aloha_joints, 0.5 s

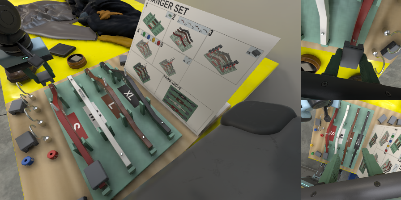R joints 166 17 -85 51 -64 114 9, 555 -139 458, 13 18 -97, 59 -81 -7, 46. L joints 133 5 -97 50 90 -83 50, 703 66 102, 21 3 -98, -10 100 1, 36. Torso joints 269. Base. Head -34 52. Camera 217 -42 412, 51 -34 -79, -56 -83 0
[2.328, 0.091, -1.687, 0.872, 1.569, -1.452, 0.880, 0.32, 2.895, 0.297, -1.477, 0.886, -1.126, 1.984, 0.153, 0.42, 0.269, 0.000, 0.000, 0.000, -0.591, 0.909]

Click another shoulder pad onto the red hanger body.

[2.340, 0.118, -1.733, 0.941, 1.596, -1.420, 0.919, 0.01, 2.901, 0.291, -1.477, 0.874, -1.126, 1.990, 0.149, 0.42, 0.267, 0.000, 0.000, 0.000, -0.591, 0.909]
